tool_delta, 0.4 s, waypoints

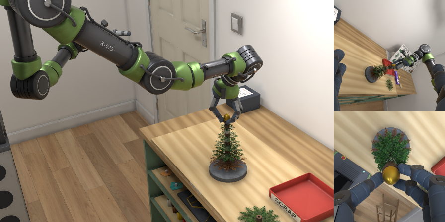R 157 771 1343, 0 100 0, 95 0 -31, 14, tips 0 -16 144, 12 20 147, -12 12 145. L -185 577 1624, 96 22 -15, 8 -77 -63, 126, tips 0 75 145, 12 -74 147, -12 -74 147. Base. Camera 1005, -3 48 88, 100 6 0

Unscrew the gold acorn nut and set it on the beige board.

R500500492500500507486t500505498i500489497m500499499 L500499500500500500500 B500500500
